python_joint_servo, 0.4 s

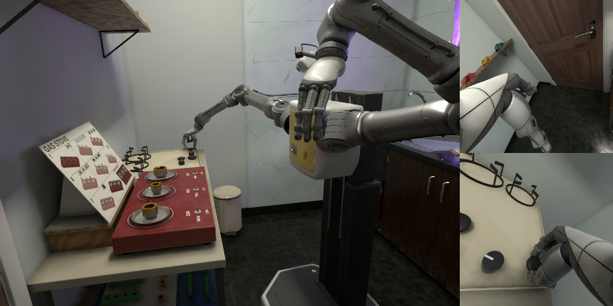R joints 73 96 -113 65 126 -23 -3, 505 -859 33, 0 0 -100, 89 -46 0, 31, tips 15 27 134, 26 74 135, 6 76 135, -11 44 68. L joints 110 120 -62 117 -88 111 -120, 343 478 408, 0 0 -100, -71 -70 0, 104, tips 9 10 133, 25 -112 135, 6 -113 135, -11 -113 131. Torso joints 656. Base. Camera 643 1016 535, -21 -94 -28, -97 23 -4
right.servo_j([1.276, 1.680, -1.964, 1.139, 2.199, -0.408, -0.046])
right.gripper.move(0.031)
right.move_thumb(0.015, 0.027, 0.134)
right.move_index(0.026, 0.074, 0.135)
right.move_middle(0.006, 0.076, 0.135)
right.move_ring(-0.011, 0.044, 0.068)
left.servo_j([1.919, 2.093, -1.089, 2.041, -1.544, 1.938, -2.101])
left.gripper.move(0.104)
left.move_thumb(0.009, 0.010, 0.133)
left.move_index(0.025, -0.112, 0.135)
left.move_middle(0.006, -0.113, 0.135)
left.move_ring(-0.011, -0.113, 0.131)
torso.move(0.656)
base.move(0.000, 0.000, 0.000)

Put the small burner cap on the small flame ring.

right.servo_j([1.610, 1.804, -2.191, 1.489, 1.649, -0.417, 0.478])
right.gripper.move(0.016)
right.move_thumb(0.016, 0.041, 0.131)
right.move_index(0.025, 0.065, 0.134)
right.move_middle(0.006, 0.069, 0.133)
right.move_ring(-0.011, 0.045, 0.063)
